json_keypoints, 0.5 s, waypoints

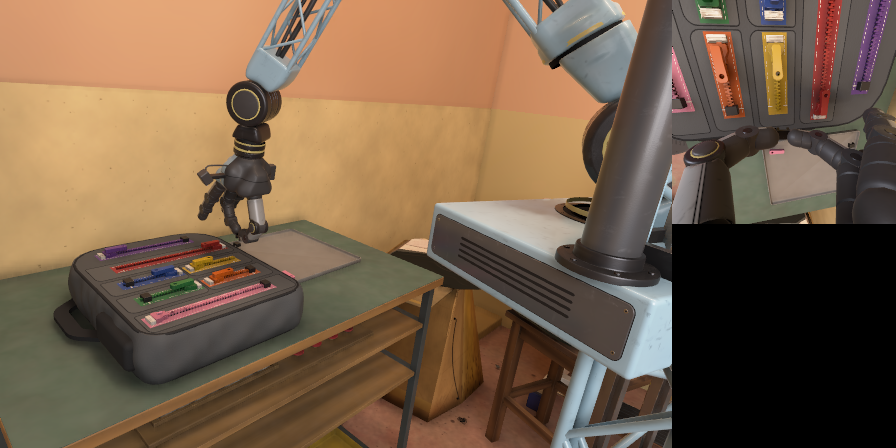R 573 402 857, 14 4 -99, 95 27 15, 9, tips 0 -18 158, 30 108 170, 0 14 161, -30 115 165. Base. Camera -307 629 1184, 85 -44 -30, -43 -90 9
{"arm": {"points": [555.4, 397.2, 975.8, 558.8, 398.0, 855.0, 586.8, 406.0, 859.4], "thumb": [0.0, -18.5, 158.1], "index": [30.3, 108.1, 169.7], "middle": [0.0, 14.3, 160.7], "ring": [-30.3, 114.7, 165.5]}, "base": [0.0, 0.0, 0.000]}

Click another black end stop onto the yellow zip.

{"arm": {"points": [546.3, 417.9, 962.4, 553.7, 420.9, 842.3, 572.3, 427.7, 845.3], "thumb": [0.0, -15.5, 156.9], "index": [30.3, 107.8, 169.9], "middle": [0.0, 9.5, 158.5], "ring": [-30.3, 114.7, 165.7]}, "base": [0.2, 0.0, 0.000]}
